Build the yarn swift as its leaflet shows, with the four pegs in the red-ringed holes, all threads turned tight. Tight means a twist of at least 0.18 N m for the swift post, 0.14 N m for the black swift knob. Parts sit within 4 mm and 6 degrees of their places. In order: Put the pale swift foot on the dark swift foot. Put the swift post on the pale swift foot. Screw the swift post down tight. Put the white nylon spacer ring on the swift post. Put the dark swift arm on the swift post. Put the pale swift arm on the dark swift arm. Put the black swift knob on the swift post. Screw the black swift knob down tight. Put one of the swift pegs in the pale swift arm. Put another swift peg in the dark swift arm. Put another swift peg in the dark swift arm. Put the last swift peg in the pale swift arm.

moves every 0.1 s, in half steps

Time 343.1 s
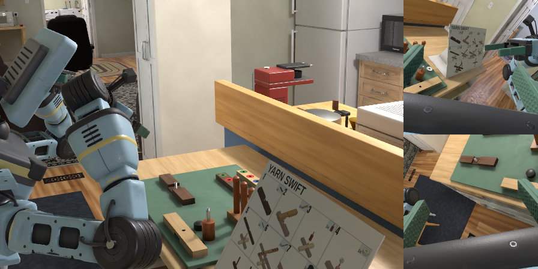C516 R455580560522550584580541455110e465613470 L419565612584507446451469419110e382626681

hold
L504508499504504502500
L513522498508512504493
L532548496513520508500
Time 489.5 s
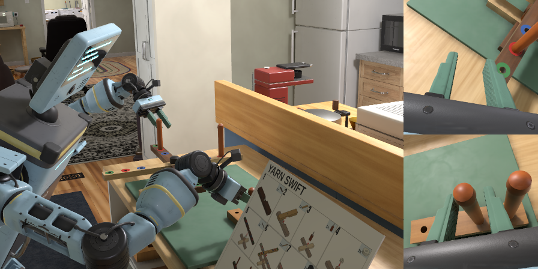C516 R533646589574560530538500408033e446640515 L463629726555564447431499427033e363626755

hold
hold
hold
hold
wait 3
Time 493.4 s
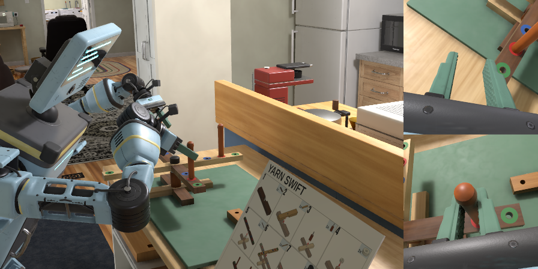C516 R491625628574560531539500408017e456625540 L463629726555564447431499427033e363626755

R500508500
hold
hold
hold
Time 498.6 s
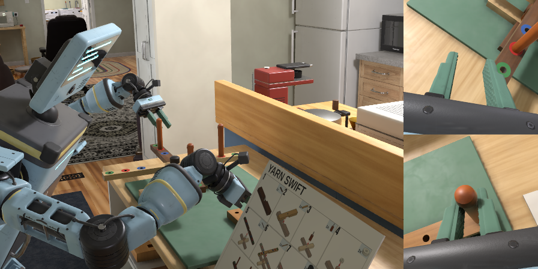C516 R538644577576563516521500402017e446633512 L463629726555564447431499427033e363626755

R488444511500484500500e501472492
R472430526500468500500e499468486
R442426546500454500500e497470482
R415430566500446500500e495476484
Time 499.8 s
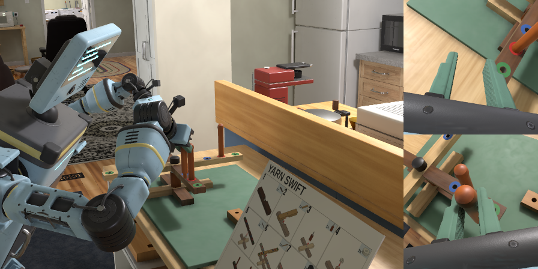C516 R483616619531563572592500461017e450623515 L463629726555564447431499427033e363626756

R386498588500458500500
R386504585500460500500
R389508582501462502500
R389512582501462502500
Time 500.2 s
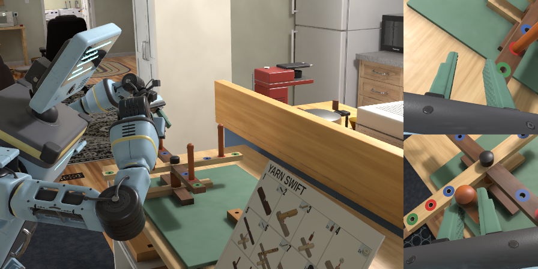C516 R458616637507562578600500490017e454623528 L463629726555564447431499427033e363626755

R397518576500462500500
R410518567500464500500
R436516548501470502500
R460510527501478502500
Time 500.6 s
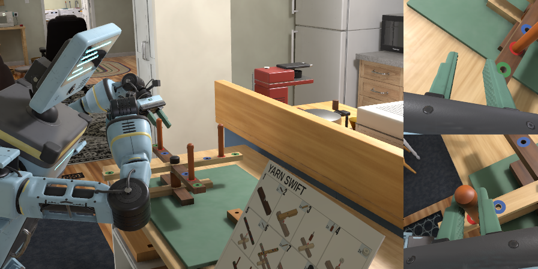C516 R438620652487563577599500517017e456625543 L463629726555564447431499427033e363626755

R483506510500488500500
R497502502500496500500
hold
R500500500
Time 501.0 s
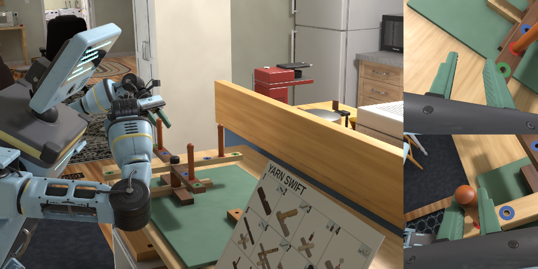C516 R436620653482562576597501522017e456626545 L463629726555564447431499427033e363626755

hold
R499504498
R499508498
R499510498
R500510500
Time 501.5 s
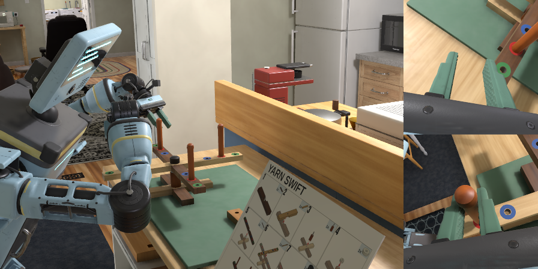C516 R436622653482562576597500522017e456627545 L463629726555564447431499427033e363626755

R500510500
R500512500
R500512500
R500510500
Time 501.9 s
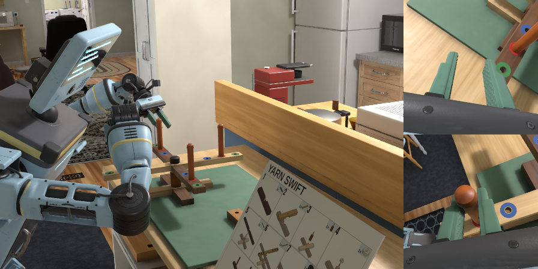C516 R436624653482562576597500522017e456629544 L463629726555564447431499427033e363626755

R500510500
R500510500
hold
hold
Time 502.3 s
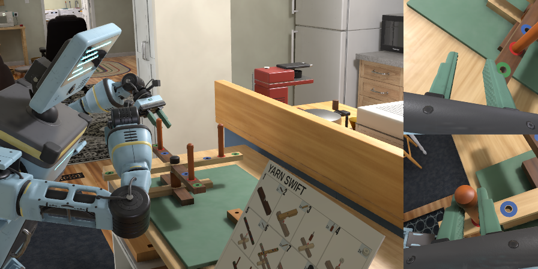C516 R436626653482562576598500522017e455630544 L463629726555564447431499427033e363626755

hold
R500500500500500500516
hold
hold
hold
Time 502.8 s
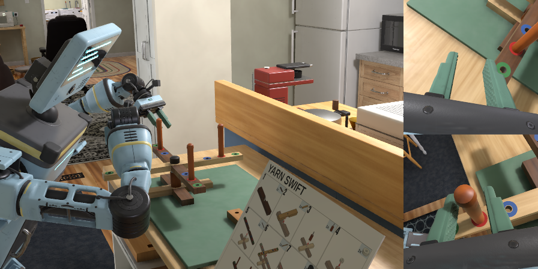C516 R436626653482562576598500522033e455630544 L463629726555564447431499427033e363626755

hold
hold
R503488490 L494488499
R504474482 L484474499
R505466474 L463458500
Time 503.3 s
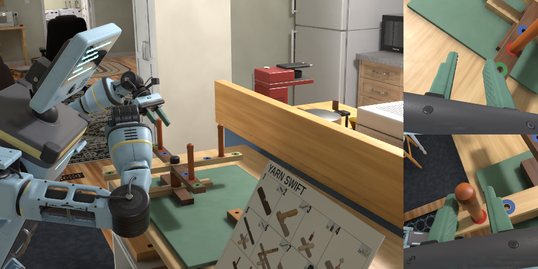C516 R436623651482562576598500522033e456629542 L462626726555564447431499427033e363626755

R506464468500502500500 L444446502e481510494
R511476454499508498500 L432442503e480514493
R518488437499514498500 L431446504e481514492
R529494411498518501500 L448460504500500500500
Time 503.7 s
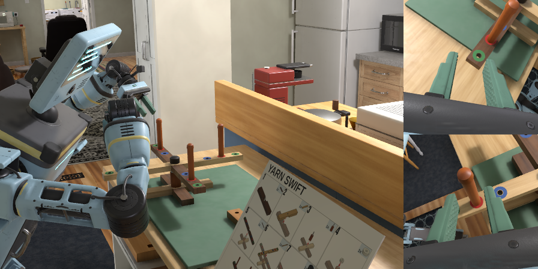C516 R439618641488563577599500516033e455626533 L448615727556564447431500427033e358628754

R536496391498520501500 L470478503
R539494381498520501500 L486490501
R542492379498518501500
R543490381497518500500
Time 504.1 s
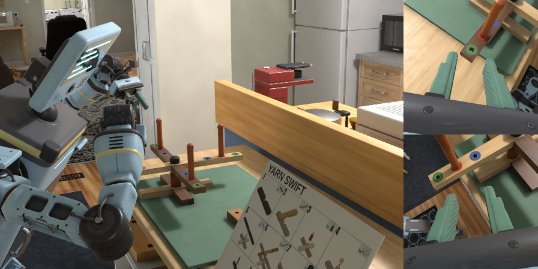C516 R448617616499563578600501501033e446628510 L443612727556564448432500427033e357629753

R545490379499518498500
R548488377500520500500
R549488379498522501500
R550488380497522500500
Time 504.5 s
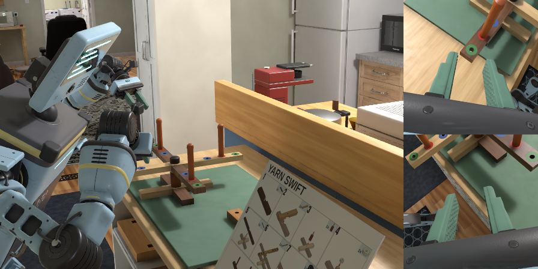C516 R458614589511564576599500486033e431629491 L443612727556564447431500427033e357629753

R552488382497522500500
R548490390500524500500
R543492403500524500500
R533492431498522501500
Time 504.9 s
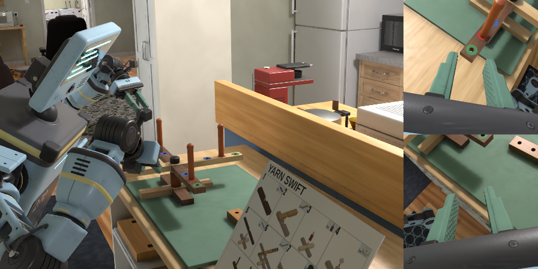C516 R468612564524564573595500468033e417628479 L443612727556564447431500427033e357629753

R522496459498518501500
R511498482
R504500495500504500500
hold
